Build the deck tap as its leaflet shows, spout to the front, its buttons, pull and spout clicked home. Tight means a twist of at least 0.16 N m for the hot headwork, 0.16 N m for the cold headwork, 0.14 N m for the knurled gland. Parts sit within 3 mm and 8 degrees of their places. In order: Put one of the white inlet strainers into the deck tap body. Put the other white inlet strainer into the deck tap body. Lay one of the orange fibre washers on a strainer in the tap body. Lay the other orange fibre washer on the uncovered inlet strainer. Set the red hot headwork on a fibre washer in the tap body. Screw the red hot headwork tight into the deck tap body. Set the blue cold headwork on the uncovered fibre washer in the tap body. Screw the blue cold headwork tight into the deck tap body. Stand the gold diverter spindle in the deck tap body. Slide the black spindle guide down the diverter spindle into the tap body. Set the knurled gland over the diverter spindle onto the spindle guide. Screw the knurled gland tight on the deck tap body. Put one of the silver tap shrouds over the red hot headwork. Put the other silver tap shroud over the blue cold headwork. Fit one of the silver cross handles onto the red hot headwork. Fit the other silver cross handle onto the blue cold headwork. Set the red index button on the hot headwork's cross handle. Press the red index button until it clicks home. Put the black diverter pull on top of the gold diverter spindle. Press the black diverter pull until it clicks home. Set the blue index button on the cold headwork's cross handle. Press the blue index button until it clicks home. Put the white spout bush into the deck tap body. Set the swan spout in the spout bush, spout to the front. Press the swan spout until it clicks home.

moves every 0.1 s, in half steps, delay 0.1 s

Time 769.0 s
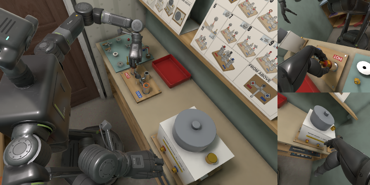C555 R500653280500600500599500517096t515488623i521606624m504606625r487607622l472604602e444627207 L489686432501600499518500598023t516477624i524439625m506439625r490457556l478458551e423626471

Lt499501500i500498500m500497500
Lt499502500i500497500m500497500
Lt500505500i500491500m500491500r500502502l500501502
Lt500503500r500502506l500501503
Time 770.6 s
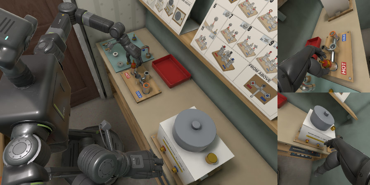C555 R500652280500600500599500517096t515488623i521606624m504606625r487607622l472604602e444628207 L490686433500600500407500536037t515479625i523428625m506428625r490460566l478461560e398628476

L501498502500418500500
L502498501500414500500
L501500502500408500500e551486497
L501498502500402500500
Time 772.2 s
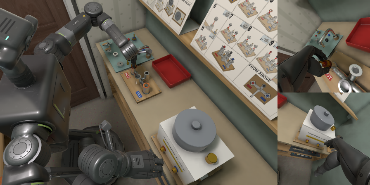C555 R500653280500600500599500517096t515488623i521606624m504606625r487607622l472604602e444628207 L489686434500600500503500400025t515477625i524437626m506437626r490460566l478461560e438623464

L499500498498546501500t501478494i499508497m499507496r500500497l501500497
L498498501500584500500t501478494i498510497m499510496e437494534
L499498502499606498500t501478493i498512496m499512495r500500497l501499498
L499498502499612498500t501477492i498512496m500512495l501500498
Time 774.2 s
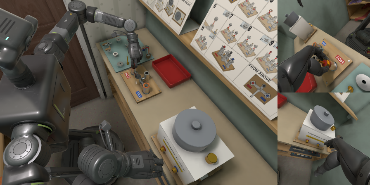C555 R500653280500600500599500517096t515488623i521606624m504606625r487607622l472604602e445628207 L489687433500600500486500599021t516472624i524437625m506436625r490457556l478459551e414625474

Lt500501500i500499500m500499500
L500498500t499501500i500499500m500498500
Lt499502500i500498500m500498500
Lt499504500i500495500m500496500
Lt499506499i499493499m500494499r500500503l500501501
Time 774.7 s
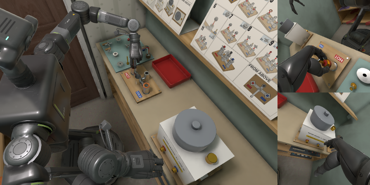C555 R500653280500600500599500517096t515488623i521606624m504606625r487607622l472604602e445628207 L489687433500600500495500600026t517475625i524434626m506434626r490457556l478459551e418625473

Lt499503500i499495500m500495500r500502506l501502505
Lt499501500m500497500r500504505l501501504
L500498500500498500500i500499500r500502505l501501506
L500500500500464500500r500499503
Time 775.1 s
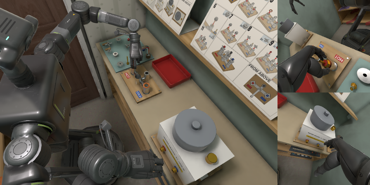C555 R500653280500600500599500517096t515488623i521606624m504606625r487607622l472604602e445628207 L490686433500600500495500600037t516479624i523428626m506428625r490459561l478460555e418625473

L500500500502420499500r500499503l500501504
L498498501500400500500r500500502l500500502e417500517
L498496499499404498500
L498496501499410498500r500501501
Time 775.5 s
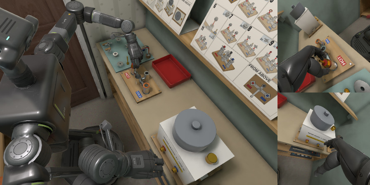C555 R500653280499600500599500517096t515488623i521606624m504606625r487607622l472604602e445628207 L490687433499600501453499588037t515479624i524428625m506428625r490459565l478461559e408625475

L500498500500416500500
L502498499500418500500
L501500498500420500500
L500498500500420500500
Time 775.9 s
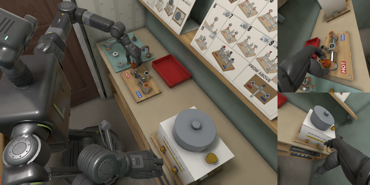C555 R500653280500600500599500517096t515488623i521606624m504606625r487607622l472604602e444628207 L489687433499600500411499546037t515479624i524428625m506427625r490460566l479461560e398626476

L500498500500420500500
L502498501499416498500
L502498501501410498500
L502498501502402499500e581482490
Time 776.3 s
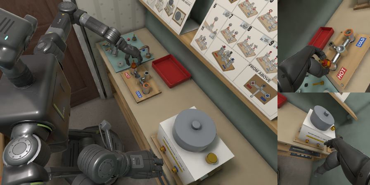C555 R500652280500600500599500517096t515488623i521606624m504606625r487607622l472604602e444627207 L489687433500600500400500492037t515479624i524428625m506427625r490460566l479461560e400626476

L502498501500394500500
L502498501500386500500
L500500500501384502500e625484458
L500500500501384504500t500496500i500503500m500504500
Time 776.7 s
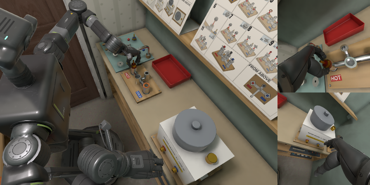C555 R500652280500600500599500517096t515488623i521606624m504606625r487607622l472604602e444627207 L489686434501600499431500427037t515479624i524428625m506427625r490460566l479461560e418624473

L500500500501384504500t500495500i500504500m500505500e604490450
L498500499501396504500t500495500i500504500m500505500
L498498501501434502500t501500500i500504500m500505500
L498498501t500501500i500504500m500505500
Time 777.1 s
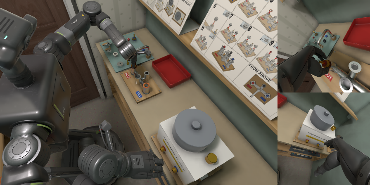C555 R500653280500600500599500517096t515488623i521606624m504606625r487607622l472604602e444627207 L490686433501600500503500400030t515476625i524431625m506432625r490460566l479461560e438622464

Li500504500m500505500
L498498501501500502500i500504500m500501500
Li500504500
L500500500500510500500i500505500e495492504
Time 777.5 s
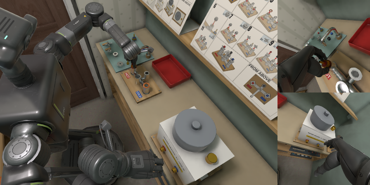C555 R500653280500600500599500517096t515488623i521606624m504606625r487607622l472604602e444627207 L490686434500600500514500401026t515477625i524436625m506436626r490460566l479461560e440622463

L498500501500548500500t500493498i500502499m500504498e472490517
L498500501500588500500t501484496i499505498m500509497r500500498l500500498
L498498499500610500500t501480495i499507497m499510496r500500497l501500497
L498498501500616500500t501479494i498509497m499510496r500500497e397502546
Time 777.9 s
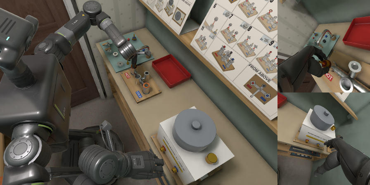C555 R500653280499600500599501517096t515488623i521606624m504606625r487607622l472604602e444628207 L490687433500600500484500401023t516475624i524438625m507437625r490460565l478461559e435621466

L498498501500616500500t500478493i498510496m499512495r500500497l501499497
L498498501499616498500t500476492i498511496r500500497
L497498503499608498500m500512495r500500497l500500498
L497498503499602498500r500500497l500500498
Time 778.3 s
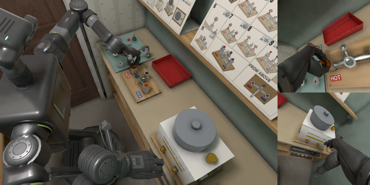C555 R500653280500600500599500517096t515488623i521606624m504606625r487607622l472604602e444627207 L490687433499600500418499443021t517473624i523438625m506437625r490460561l479460555e414623474

L499498502499594498500t499477492l500500498
L499498502498586501500m500513494r500499498l500499498
L499498502498582501500
L499498504498580499500
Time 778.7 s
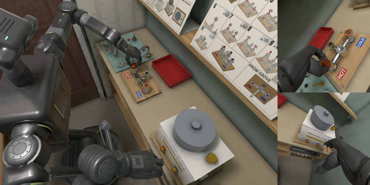C555 R500653280500600500599500517096t515488623i521606624m504606625r487607622l472604602e444627207 L490687433499600501400499507021t517473624i524438625m506437625r490460558l479460553e399626476

L499498504498580499500t499477492r500499498l500499499e505494503
L499498504499580498500
L501496504500582500500
L501496504500586500500t498478493r499498499l500500499
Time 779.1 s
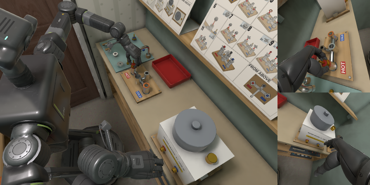C555 R500653280500600500599500517096t515488623i521606624m504606625r487607622l472604602e444627207 L489687433500600501423500564021t516473624i524438625m507436625r490459556l478459552e402626475

L501496504498594501500
L501496504498604501500
L502496501498592499500t499487497i499506498m499508497
L502496501498554499500t501499500i500501500m500501500r500501500
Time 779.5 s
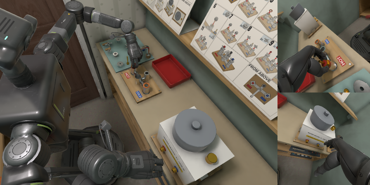C555 R500653280500600500599500517096t515488623i521606624m504606625r487607622l472604602e444627207 L489687433500600501471499596021t515473624i524438625m507436625r490457556l478459551e412625474

L502496501500520500500t501501500i500499500m500499500
Lt500501500i500498500m500498500
Lt499502500i500498500m500498500
Lt499502500i500498500m500498500
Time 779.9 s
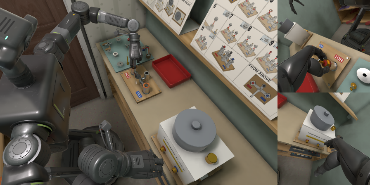C555 R500653280500600500599500517096t515488623i521606624m504606625r487607622l472604602e444627207 L489687433500600500495500600025t517475624i524435625m507434626r490458556l478459551e418626473

Lt499505500i499493500m500494500r500501503l500500501
Lt499504500l501502505
Lt499502500r500501507l501501504
Ll501502504
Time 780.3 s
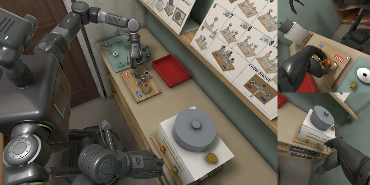C555 R500653280500600500599500517096t515488623i521606624m504606625r487607622l472604602e444627207 L490687433500600500495500600035t516479624i524429625m507429626r490459558l478459552e418625473

Lr500500503l500501504
L499498498r500500502l500501504
Lr500500502l500500502
Lr500500502l501500501
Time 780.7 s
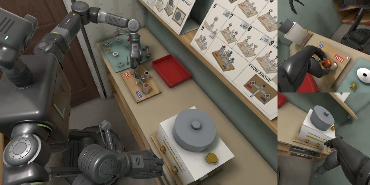C555 R500653280500600500599500517096t515488623i521606624m504606625r487607622l472604602e444627207 L490687433500600500495500600037t515479624i523428625m507427626r490459563l478461558e418625473

Lr500500502
L500498500500494500500
L500500500500458500500
L498500501500416500500
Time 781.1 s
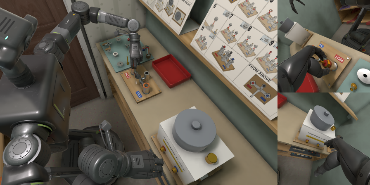C555 R500653280499600500599500517096t515488623i521606624m504606625r487607622l472604602e444627207 L490687433500600500491500600037t515479624i523428625m507427626r490460566l479461559e418626473

L496498501500400500500
L498496501499404498500
L500498500499410498500
L499500498500416500500
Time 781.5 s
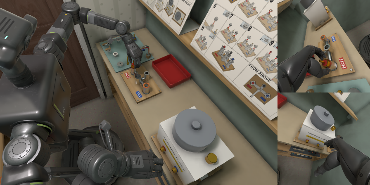C555 R500652280500600500599500517096t515488623i521606624m504606625r487607622l472604602e444627207 L489687433500600501426500567037t515479624i523428625m507427626r490460566l479461559e401627475

L499498498500420500500
L502498499500420500500
L501498502500420500500
L500498500500420500500
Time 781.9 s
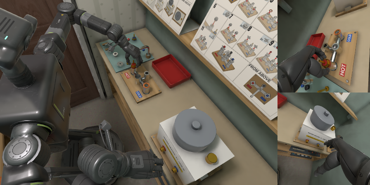C555 R500652280500600500599500517096t515488623i521606624m504606625r487607622l472604602e444627207 L489687433499600500402499518037t515479624i523428625m507427626r490460566l479461559e398628476

L502498499499414498500
L502498501499404498500
L502498501500394500500
L502498501502388501500e611490481
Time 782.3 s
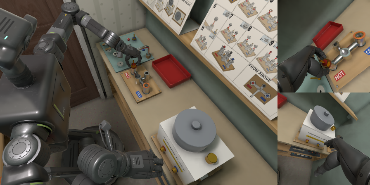C555 R500652280500600500599500517096t515488623i521606624m504606625r487607622l472604602e444627207 L489687433500600499411500455037t515479624i523428625m507427626r490460566l479461559e408627475

L502500499502384501500e626484468
L502500499502382501500
L500500500501384502500t500496500i500504500m499505499e611490454
L498500501501382504500t500495500i500505500m499506499e601476448
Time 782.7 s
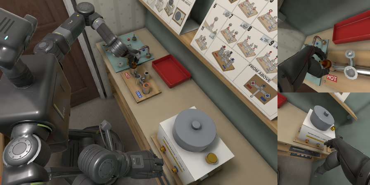C555 R500653280500600500599500517096t515488623i521606624m504606625r487607622l472604602e444627207 L490687433501600499462500408036t515479624i523428625m507428626r490460566l479461559e426626470

L498498501501396504500i500505500m500506500e577474456
L500496500501438502500t500501500i500505500m500504500
L498498501501476502500i500505500m500505500
Li500505500m500505500
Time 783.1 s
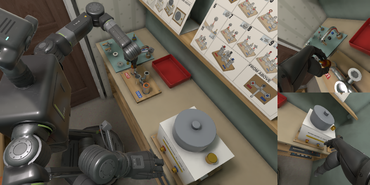C555 R500653280499600500599501517096t515488623i521606624m504606625r487607622l472604602e444628207 L490687433501600500519500402027t515476624i523434625m506434625r490460566l479461559e441622462

Lt500498500i500501500m500501500
Lt501488497i499505498m500504497r500500498l500499499
L499500498500514500500t502479495i499509497m500508496r500500497l500500498
L498500501500554500500t502479494i499510496m499510495r500500497l501500497
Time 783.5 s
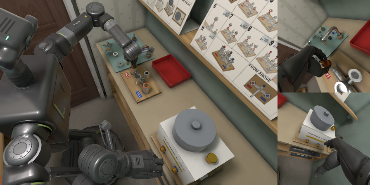C555 R500653280499600500599500517096t515488623i521606624m504606625r487607622l472604602e444628207 L490687433500600500516500401022t516473624i524437625m506436625r490459564l479461558e441622462

L498498501500592500500t501480494i498511496m499511496r500500497l501499497
L498498501500612500500t501480494i498511497m500512496r500500497l501499497e415494544
L498498501500616500500t501477493i498512497r500500497
L498498501500618500500i498512496m500512495r500500497l500500498
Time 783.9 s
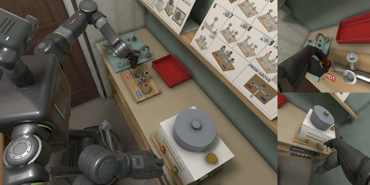C555 R500653280499600500599501517096t515488623i521606624m504606625r487607622l472604602e445628207 L490687433500600500447500415021t516473624i524438625m506437625r490460561l479460554e426622470

L498500501500614500500l500500498e379514536
L498500501499610498500r500499497l500500498
L498500501498604499500
L498500501498594501500
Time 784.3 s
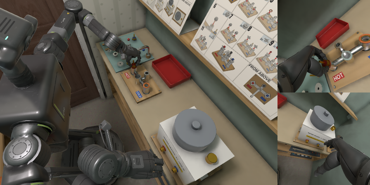C555 R500652280500600500599500517096t515488623i521606624m504606625r487607622l472604602e444627207 L490687433500600500403500476020t516473624i524438625m506437625r490459557l479460552e404625475

L498500501498588501500t500477492r500499499l500499499
L498500501498582499500
L499500502498580499500
L499500502498578499500r499499499l500499500
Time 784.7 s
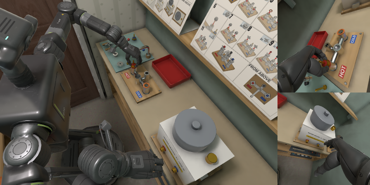C555 R500653280500600500599500517096t515488623i521606624m504606625r487607622l472604602e444628207 L489687433500600500404500527020t516472624i524438625m506437625r490458557l478459551e398627476

L501500502500578500500
L501500502500582500500e537488499
L501498502498588501500
L501498502498594501500
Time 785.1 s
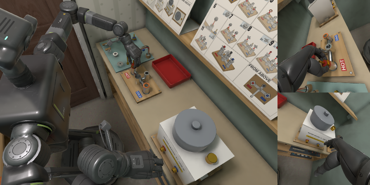C555 R500652280500600500599500517096t515488623i521606624m504606625r487607622l472604602e444627207 L489687433500600501433499574020t516472624i524437625m506436625r490457556l478458551e402626475

L500498500498604501500
L500498500498592501500t499487496i499507498m500507497
L502498499498554501500t500499500i500501500m500501500
L502498499498520501500t500501500i500499500m500499500
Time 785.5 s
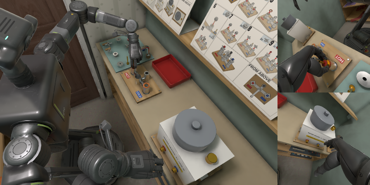C555 R500653280500600500599500517096t515488623i521606624m504606625r487607622l472604602e444627207 L489687433501600500491500600021t516473624i524437625m506436625r490457556l478458551e415625473

L500498500t500501500i500498500m500498500
Lt499501500i500498500m500498500
L500498500501500502500t499502500i500498500m500497500
Lt499506500i500493500m500494500r500502502l500501501
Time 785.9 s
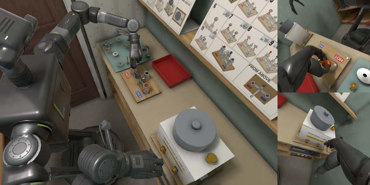C555 R500653280500600500599500517096t515488623i521606624m504606625r487607622l472604602e444627207 L489687433500600500495500600027t517476624i524434625m506433625r490457556l478458551e418625473

Lt499505500r500502506l500500503
Lt499502500r500500505l500501504
L500498500500494500500r500500503
L500498500500460500500r500500502l501502505
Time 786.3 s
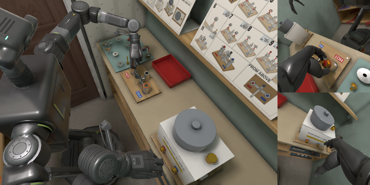C555 R500653280500600500599500517096t515488623i521606624m504606625r487607622l472604602e444627207 L489687433500600500494500600037t516480624i524428625m506428625r490459561l478459555e418625473

L500500500500418500500r500500502l501502503
L498498501500400500500r500500502l501501503
L498498499500402500500r500500502
L498498499500408500500r500500502
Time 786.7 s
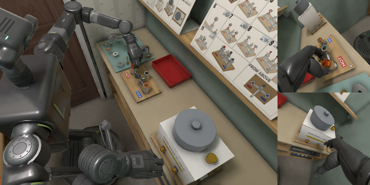C555 R500652280500600500599500517096t515488623i521606624m504606625r487607622l472604602e444627207 L489687433499600500437499578036t515479624i524428625m506428625r490459564l479461559e404626475

L500498500499414498500
L502498499499418498500r500501501
L502500499500420500500r500501501
L500500500500422500500
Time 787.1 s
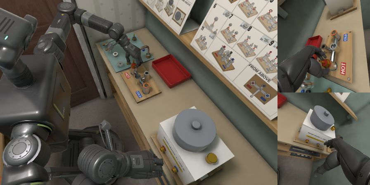C555 R500652280500600500599500517096t515488623i521606624m504606625r487607622l472604602e444627207 L489687433500600500407500537036t515479624i524428625m506428625r490460565l479461559e398627476

L500498500500420500500
L502498499502412499500
L502498501502404499500
L502498501500394500500
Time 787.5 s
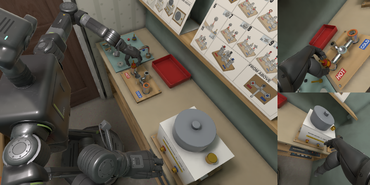C555 R500652280500600500599500517096t515488623i521606624m504606625r487607622l472604602e444627207 L489687433500600500404500471036t515479624i524428625m506428625r490460566l479461559e404627475

L502498501500388500500e609486480
L502500499501386502500e624482467
L502498501502384501500e621482459
L500498500502384501500t500495500i500505500m500505500
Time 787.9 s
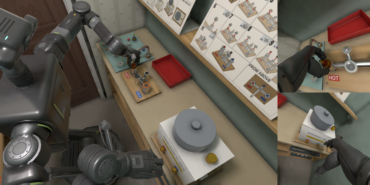C555 R500653280500600500599500517096t515488623i521606624m504606625r487607622l472604602e444627207 L489687433501600499444499417036t515479624i524428625m506428625r490460566l479461559e420625472

L498500501501386502500e594492453
L496500499501404504500i500505500m500505500
L498498501501446504500t500501500i500505500m500505500
Li500505500m500505500
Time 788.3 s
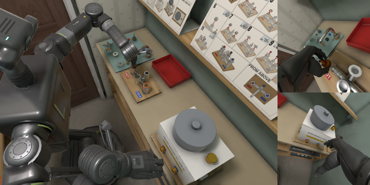C555 R500653280499600500599501517096t515488623i521606624m504606625r487607622l472604602e444628207 L490687433501600500514500401026t515476624i524434626m506434626r490460566l479461559e440624463

Li500506500m500501500
L498498501t500496499i499502499m500502499
Lt501485497i498506498m500506497r500499498l500500499
L499498498500520500500t502477493i498510496m499511495r500500497l501500497
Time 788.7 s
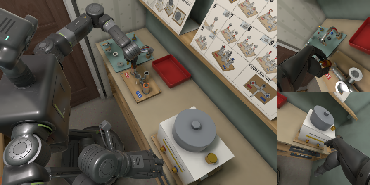C555 R500653280500600500599500517096t515488623i521606624m504606625r487607622l472604602e444628207 L489687433500600500515500401024t515476624i524437626m506436625r490460566l479461559e440624463

L500500500500562500500t502478494i498511496r500500497
L498498501500598500500t501485496i499509497m500508497r500500497l501499497e432490537
L498498501499612498500t500486496r500500497
L498498501499614498500t500484496m500508497r500500497l500500498
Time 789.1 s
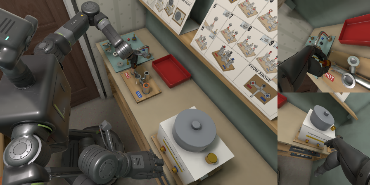C555 R500653280499600500599500517096t515488623i521606624m504606625r487607622l472604602e444628207 L490687433500600500468500405021t516473624i524437625m506437625r490460562l479460556e433623467

L498498501500614500500t500481494i498509497m500510496r500499497l500500498
L498498501500612500500t500479493i498511496m500511495l500500498
L498498501499608498500t500478493r500499497l500499498
L498498501498602499500l500499498
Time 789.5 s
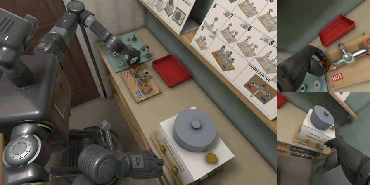C555 R500653280499600500599500517096t515488623i521606624m504606625r487607622l472604602e444627207 L490687433499600500410500456021t516473624i524437625m506437625r490459559l479460553e412625474

L498500501498592499500m499512495r500499498
L498500501498584501500
L498500501500580500500
L499498502498578501500e497496503
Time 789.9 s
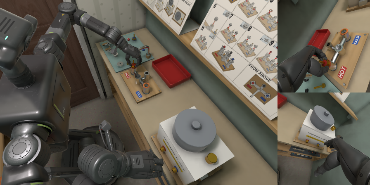C555 R500653280500600500599500517096t515488623i521606624m504606625r487607622l472604602e444627207 L489687433499600501402499519021t516472624i524437625m506436625r490458556l478459551e398627476

L499498502498578501500
L501498502498580501500
L500498500498584499500
L500498500498586499500
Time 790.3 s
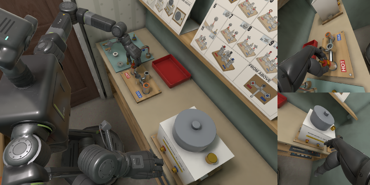C555 R500653280500600500599500517096t515488623i521606624m504606625r487607622l472604602e444628207 L489687433500600501426499568021t516472624i524437625m506437625r490458556l478459551e400627475

L500498500498596501500
L500498500499606502500t499481494i498510497m500511496r500499499l500499500e587492484
L500498500499582502500t499491498i499505499m500505498r500499500
L502498499498540501500t500501500i500499500m500499500r500501500l500501500
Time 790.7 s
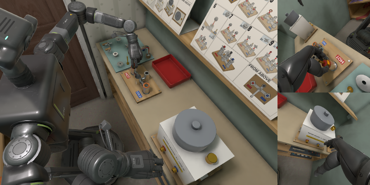C555 R500652280500600500599500517096t515488623i521606624m504606625r487607622l472604602e444627207 L489687433501600501485499599021t516473624i524437625m506436625r490458556l478459551e413626474

L500498500498512501500r500501500l500501500
Lt499501500i500499500m500498500
Lt499502500i500498500m500498500
Lt499504500i500496500m500496500
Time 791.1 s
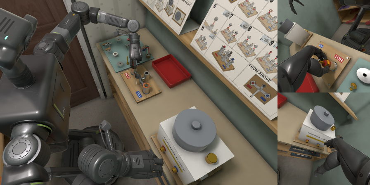C555 R500653280500600500599500517096t515488623i521606624m504606625r487607622l472604602e444627207 L489687433501600500495500600026t516475624i524435625m506434625r490458556l478459551e418626473

Lt499505500i500494500m500494500r500501502l500500503
Lt499503500r500501506l501501503
L499498498500486500500r500501505l501501506
L500498500501446502500i500499500m501499500
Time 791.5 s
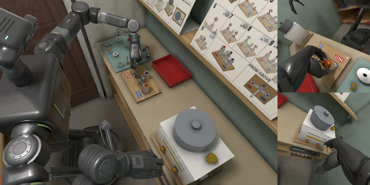C555 R500653280499600500599500517096t515488623i521606624m504606625r487607622l472604602e444627207 L489687433500600500492500600036t515479624i524429625m506428625r490460561l478460555e417626473

L498498501501410502500r500500502l500500504
L498498501500400500500r500500502
L498498499499406498500r500500502
L500498500499412498500r500500502
